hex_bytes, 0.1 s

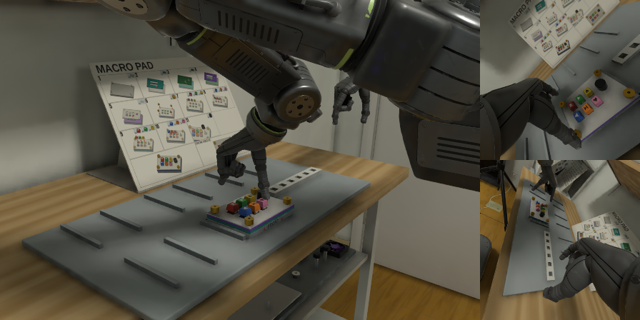R 255 206 994, 0 100 0, -95 0 -30, 40, tips 12 3 104, 12 75 105, 5 37 62, -8 34 55, -18 32 50. L 11 269 711, 0 100 0, 77 0 -64, 59, tips 13 10 104, 13 -87 104, 5 -36 62, -8 -34 56, -18 -33 50. Base. Camera 361, 1 30 95, 100 -3 0

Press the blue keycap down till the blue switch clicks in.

8008008008008008007F98008008008008008008008008008008008008008008007B37D27E7800800800441800800800800800800800800800800800800800800800800800800
